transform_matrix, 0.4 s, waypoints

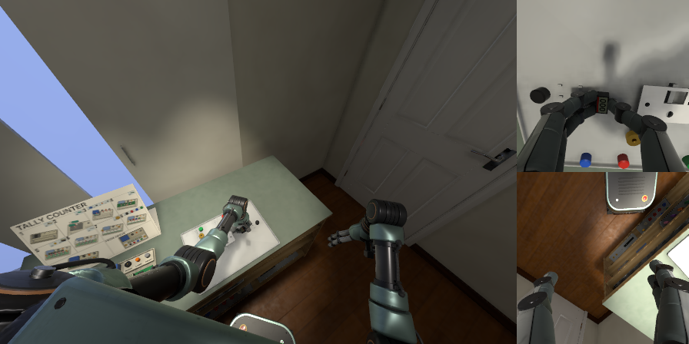R 452 -260 1014, 0 0 -100, 0 100 0, 126, tips 0 -75 146, 12 74 147, -12 74 147. L 511 199 804, 0 0 -100, -72 69 0, 11, tips 0 13 144, 12 -15 146, -12 -15 147. Base. Head 14 46. Camera 132 19 1664, 67 16 -72, 23 -97 0
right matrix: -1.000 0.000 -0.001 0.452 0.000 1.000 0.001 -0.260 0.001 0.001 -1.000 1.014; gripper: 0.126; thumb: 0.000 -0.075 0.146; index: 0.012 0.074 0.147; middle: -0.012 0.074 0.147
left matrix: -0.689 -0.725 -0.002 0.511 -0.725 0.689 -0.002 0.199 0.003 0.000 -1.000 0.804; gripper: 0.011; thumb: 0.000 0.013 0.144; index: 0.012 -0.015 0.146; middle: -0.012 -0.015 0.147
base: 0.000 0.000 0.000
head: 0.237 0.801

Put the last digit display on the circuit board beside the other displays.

right matrix: -1.000 0.000 0.000 0.452 0.000 1.000 0.001 -0.260 0.000 0.001 -1.000 1.014
left matrix: -0.689 -0.725 -0.002 0.510 -0.725 0.689 -0.002 0.199 0.003 0.000 -1.000 0.860; gripper: 0.000; thumb: 0.000 -0.014 0.128; index: 0.012 0.010 0.134; middle: -0.012 0.008 0.135
